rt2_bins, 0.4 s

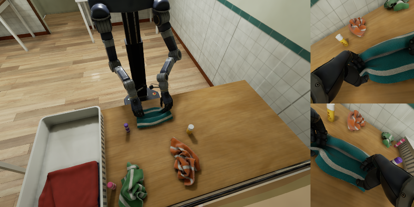R 562 -78 836, 0 17 -99, 100 0 0, 36, tips 15 21 124, 21 72 126, 4 72 125, -13 72 122, -28 75 109. L 571 91 841, 4 -17 -98, -97 -22 0, 33, tips 15 -23 124, 21 -70 125, 4 -71 126, -13 -72 122, -28 -73 109. Base. Camera 1154 -122 1733, -58 15 -80, 26 96 -1

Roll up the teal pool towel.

0 128 128 120 128 128 128 160 128 128 128 128 128 128 128 128 128 128 128 128 128 128 128 128 128 119 128 128 130 168 128 128 128 128 128 128 128 128 128 128 128 128 128 128 128 128 128 128
